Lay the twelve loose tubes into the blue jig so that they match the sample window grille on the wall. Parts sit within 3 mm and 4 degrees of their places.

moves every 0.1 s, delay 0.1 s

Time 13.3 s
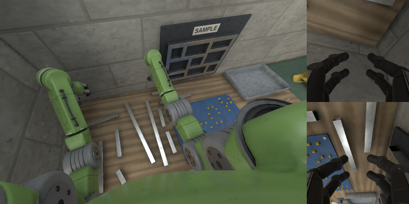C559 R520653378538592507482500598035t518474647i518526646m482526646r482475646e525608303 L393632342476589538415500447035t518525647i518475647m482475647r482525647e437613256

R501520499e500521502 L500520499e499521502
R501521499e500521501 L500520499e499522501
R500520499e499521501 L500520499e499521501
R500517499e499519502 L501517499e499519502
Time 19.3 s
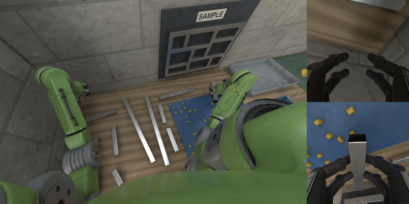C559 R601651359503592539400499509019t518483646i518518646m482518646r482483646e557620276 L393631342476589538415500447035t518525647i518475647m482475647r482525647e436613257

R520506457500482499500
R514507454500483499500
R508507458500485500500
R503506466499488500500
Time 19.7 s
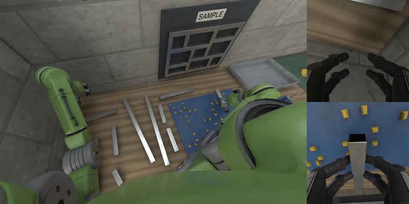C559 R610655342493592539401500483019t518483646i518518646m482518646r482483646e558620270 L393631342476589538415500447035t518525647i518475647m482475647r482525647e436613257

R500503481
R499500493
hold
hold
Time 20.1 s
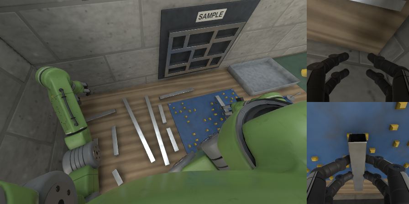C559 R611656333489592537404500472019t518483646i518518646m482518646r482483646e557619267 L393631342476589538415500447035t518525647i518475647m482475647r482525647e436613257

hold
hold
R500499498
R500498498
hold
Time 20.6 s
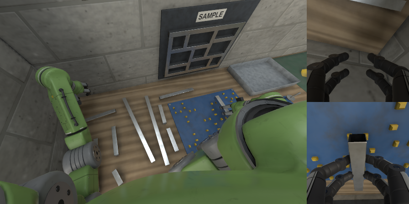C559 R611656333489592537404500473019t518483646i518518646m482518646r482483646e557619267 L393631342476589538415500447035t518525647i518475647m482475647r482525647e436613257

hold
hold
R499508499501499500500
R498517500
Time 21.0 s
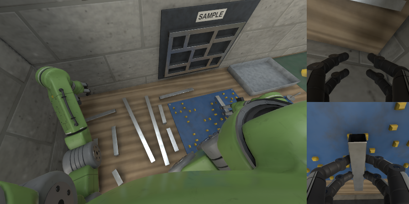C559 R611656333489592537404500472019t518483646i518518646m482518646r482483646e557619267 L393631342476589538415500447035t518525647i518475647m482475647r482525647e436613257

R499518499
R500513499
R500510499
R499509499
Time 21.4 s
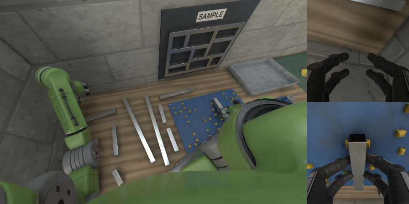C559 R611664333489592538404500472019t518483646i518518646m482518646r482483646e556622266 L393631342476589538415500447035t518525647i518475647m482475647r482525647e436613257

hold
R500501499
hold
hold
R500500499t500513495i500481493m500480492r500519492 L500502496500505500500
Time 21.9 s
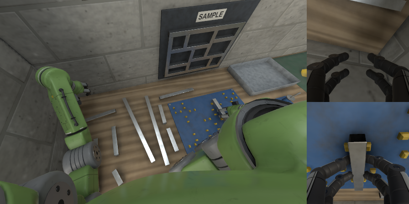C559 R611666333489592538404500472019t518483646i518518646m482518646r482483646e556623266 L393631342476589538415500447035t518525647i518475647m482475647r482525647e436613257

R500501499t500505499i500493498m500493498r500507498 L502505494500511500500
Rt500499500i500501500m500501500r500499500 L503507492499516500500
Rt500499500i500501500m500501500r500499500 L503508491499518499500
R499498498t500498500i500502500m500501500r500498500 L502509491499519499500
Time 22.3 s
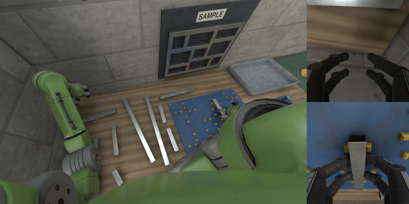C559 R611666333489592538404500472022t518482646i518520646m482520646r482481646e556623266 L394633340483590541407499463035t518525647i518475647m482475647r482525647e436614255

R499493499t500498500i500502500m500502500r500498500 L503509491499519500500
R500480499t500495500i500504500m500504500r500495500 L503509492500519500500
R499468500t500495500i500504500m500505500 L503508492500519499500
R494465508r500496500 L503509491499519499500
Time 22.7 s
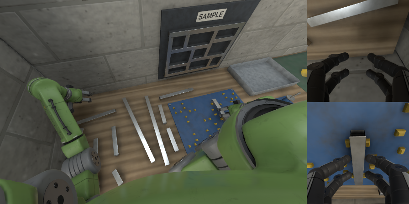C559 R611661333489592538404500472029t518478646i518523646m482522646r482478646e556622266 L396637337495590544401500490035t518525647i518475647m482475647r482525647e435616252

R487467517 L503509491499519500500
R481467524t500499500 L503509492499519500500
R477466528 L503509492499519500500
R473467530501500500500r500499500 L503508492499519500500
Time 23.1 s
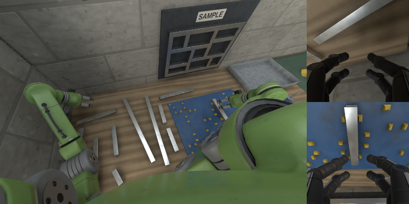C559 R605647341489592538404500472034t518475646i518525646m482525646r482475646e558617269 L398641334508591542402500518035t518525647i518475647m482475647r482525647e434617251

R469470530502500501500 L504508492499519500500
R465475530502501501500e498498513 L504508491499519500500
R462478530502502501500e496500514 L503509491499518500500
R460483529501503501500e494502514 L503509492500518501500e497500502
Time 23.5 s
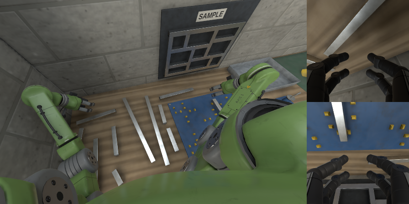C559 R591634354489591539404500473034t518475646i518525646m482525646r482475646e557614275 L400645331518591537410500545035t518525647i518475647m482475647r482525647e432617251

R458485529502504501500e492501512 L503508493500519501500e496498503
R456490528502506501500e494500506 L504508492499519500500e496499504
R455493526502507500500 L504508492499519500500
R454495525502508500500 L504509492499519501500
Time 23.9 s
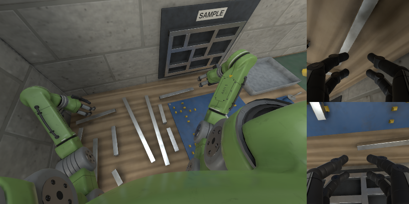C559 R573629367492591541402500480034t518475646i518525646m482525646r482474646e554613280 L402648327527592530426500567035t518525647i518475647m482475647r482525647e431616252

R454497525502509501500 L504509492500519501500
R455500525502509501500 L504508492500519500500
R456502523502509501500 L504508492499518500500
R463503520502507500500 L503506494499515501500e499494503
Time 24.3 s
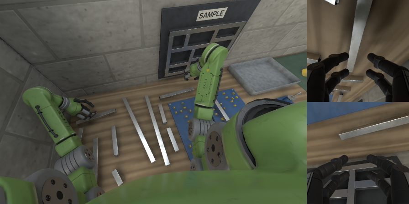C559 R553628377497590544400500493034t518475646i518525646m482525646r482474646e548614285 L404652324534592521448500585035t518525647i518475647m482475647r482525647e430616253

R472503515502505500500e490504512 L503505495500512501500e500491502
R485502508501503501500e494504509 L502503496500507500500e500494501
hold
hold
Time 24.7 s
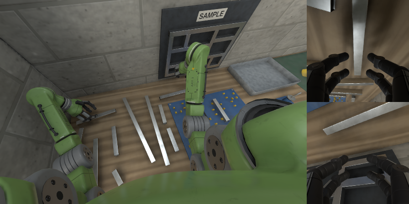C559 R543630383500589545400500500034t518475646i518525646m482525646r482474646e544616290 L405655322536592515461500592035t518525647i518475647m482475647r482525647e430613254

R501499498
hold
hold
L501498500
L502497500
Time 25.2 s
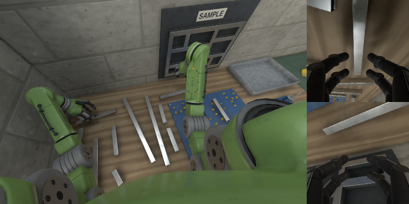C559 R543630383500589545400500500034t518475646i518525646m482525646r482474646e543616290 L405654322536592515461500592035t518525647i518475647m482475647r482525647e429613254

hold
hold
hold
L500514499
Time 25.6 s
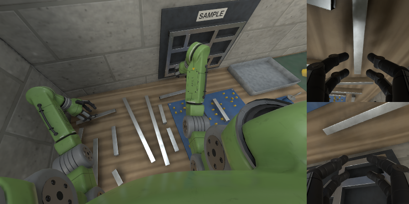C559 R543630383500589545400500500034t518475646i518525646m482525646r482474646e543616290 L405654323536592515461500592035t518525647i518475647m482475647r482525647e430613254

L499528499
L499528499
L500521499
L500514499
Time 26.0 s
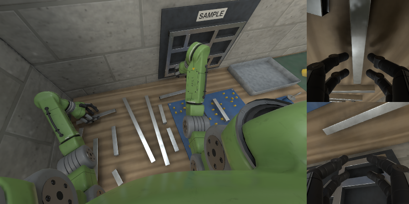C559 R543630383500589545400500500034t518475646i518525646m482525646r482474646e544616290 L405663323536592515461501592035t518525647i518475647m482475647r482525647e430618254

L501510499t500497500i500503500m500503500r500497500
L500505499t500494500i500505500m500505500r500495500
L500503499
L500501500t500494500i500505500m500505500r500495500
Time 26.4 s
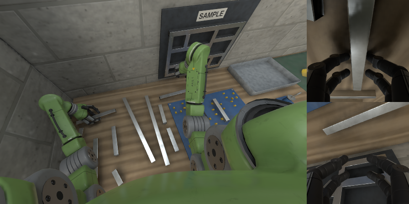C559 R543630383500589545400500500034t518475646i518525646m482525646r482474646e543616290 L405667323536592515461500592028t518522647i518478647m482478647r482522647e430621253

Li500505500m500505500r500495500
Lt500491497i500513496m500513496r500487496
Lt500483493i500524490m500524490r500477490
Lt500481492i500526488m500526488r500475488
Lt500486494i500520492m500520492r500481492
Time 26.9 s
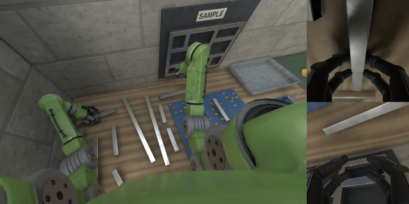C559 R543630383500589545400500500034t518475646i518525646m482525646r482474646e543616290 L405668323535592515461500592020t518517646i518482646m482482646r482518646e430621253

L501499498t500491496i500514495m500514495r500487495
L501494498
L500486499i500513495m500513495r500488495
L500473500t500489496i500515494m500515494r500485494
L502464500
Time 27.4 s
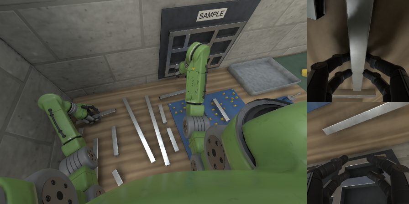C559 R543630383500589545400500500034t518475646i518525646m482525646r482474646e544616290 L405665323536592515461500592020t518518646i518482646m482482646r482518646e430620253

L515468505500501500500t500487494i500519492m500518492r500482492
L530477512500502500500t500485494i500521491m500521491r500479491
L543486516500503500500t500483493i500523490m500523490r500477490
L550489518t500483493i500525489m500525489r500476489
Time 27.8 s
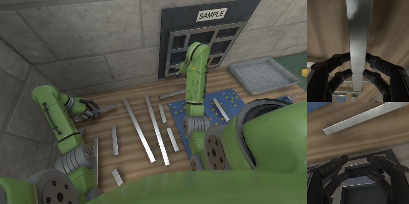C559 R543630383500589545400500500034t518475646i518525646m482525646r482474646e544616290 L411653325535592515462500592019t518517646i518482646m482482646r482518646e432613254

L554493518500502500500
L554495518500502499500
L554496517500502499500
L554497517501502499500
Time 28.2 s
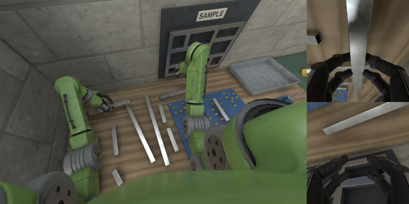C559 R543630383500589545400500500034t518475646i518525646m482525646r482474646e543616290 L433650334535593513465500594019t518517646i518482646m482482646r482518646e438613256

L554498517501502500500
L554499517i500524489m500523489
L554500517500502499500
L554500517
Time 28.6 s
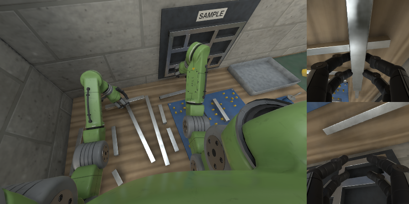C559 R543630383500589545400500500034t518475646i518525646m482525646r482474646e543616290 L456650342535593512467500594019t518517646i518482646m482482646r482518646e444613260

L553501517501502499500
L553501517501502500500
L553502517
L552502516501502500500
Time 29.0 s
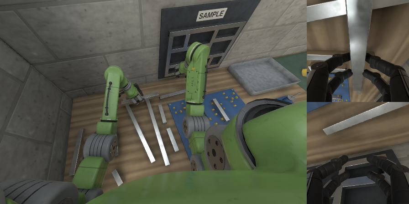C559 R543630383500589545400500500034t518475646i518525646m482525646r482474646e543616290 L479651349536593511470500595019t518517646i518482646m482482646r482518646e451613268

L544502513
L534501510501502499500
L518500505
hold
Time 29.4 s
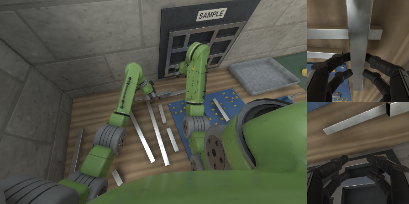C559 R543630383500589545400500500034t518475646i518525646m482525646r482474646e543616289 L498652356536593510473500596019t518517646i518482646m482482646r482518646e458611275

L498499499
hold
hold
hold
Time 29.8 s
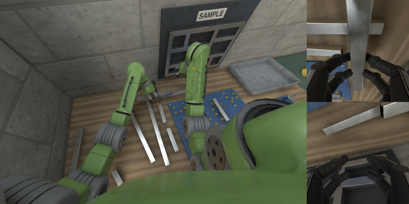C559 R543630383500589545400500500034t518475646i518525646m482525646r482474646e543616290 L499652356537592510473500596019t518517646i518482646m482482646r482518646e459611276

hold
L498499499
hold
hold
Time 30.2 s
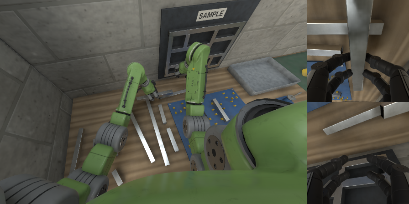C559 R543630383500589545400500500034t518475646i518525646m482525646r482474646e543616289 L499653356537592510473500596019t518517646i518482646m482482646r482518646e459611276

hold
hold
B497495500
B491487500
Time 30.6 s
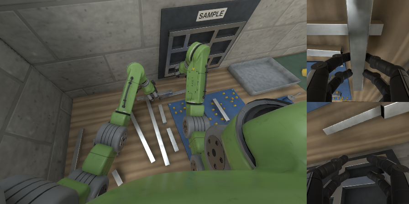C559 R543630383500589545400500500034t518475646i518525646m482525646r482474646e543616290 L499653356537592510473500596019t518517646i518482646m482482646r482518646e459611276

B483478500
B477469500
L505497497 B471461500
B467455500
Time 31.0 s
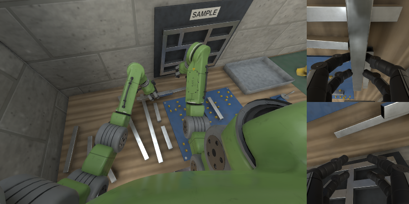C559 R544630382500589545400500500034t518475646i518525646m482525646r482474646e542616289 L500653356537592510473500596019t518517646i518482646m482482646r482518646e458611276

R502500500500500500500 B463451500
B461447500
B460445500
B460445500
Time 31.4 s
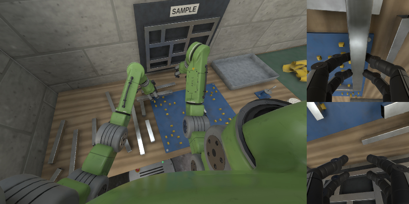C559 R543630383500589545400500500034t518475646i518525646m482525646r482474646e540616291 L499652356537592510473500596019t518517646i518482646m482482646r482518646e456611277

B458447498
B461451500
B465454502
B471460501
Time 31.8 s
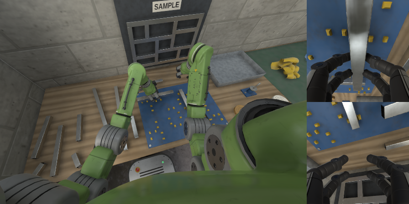C560 R545631377500589545400500500034t518475646i518525646m482525646r482474646e542617280 L501653350537593510473501596019t518517646i518482646m482482646r482518646e458611267

B477468500
B484477500
L494503501 B491487500
hold
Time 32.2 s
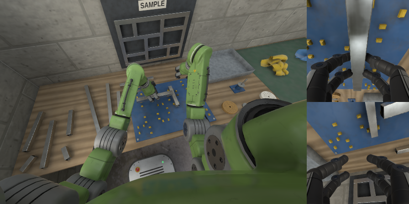C559 R544629378500589546400500500034t518475646i518525646m482525646r482474646e543617282 L500652351537592511473499596019t518517646i518482646m482482646r482518646e458612268

hold
L500499496500500500500
hold
hold
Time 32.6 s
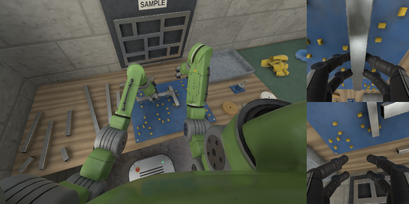C560 R545630376500589545400500500034t518475646i518525646m482525646r482474646e546617279 L501652350537592510473500596019t518517646i518482646m482482646r482518646e461612265

hold
hold
hold
hold
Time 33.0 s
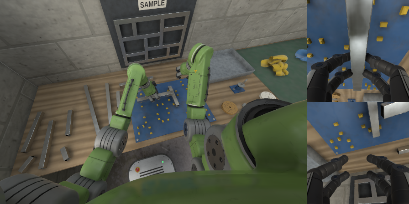C560 R545630377500589545400500500034t518475646i518525646m482525646r482474646e545617280 L501652350537592510473500596019t518517646i518482646m482482646r482518646e460612266

hold
R499499497 L499500497
L497508498
R500500497 L495517500
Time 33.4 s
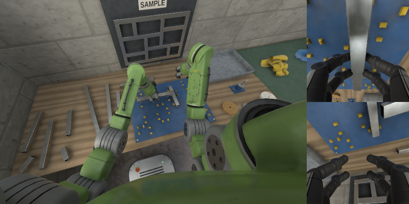C560 R545629377500589545400500500034t518475646i518525646m482525646r482474646e545617280 L501652350537592510473500596019t518517646i518482646m482482646r482518646e461612266

L495520500
L497515499
L500511497
L501510497
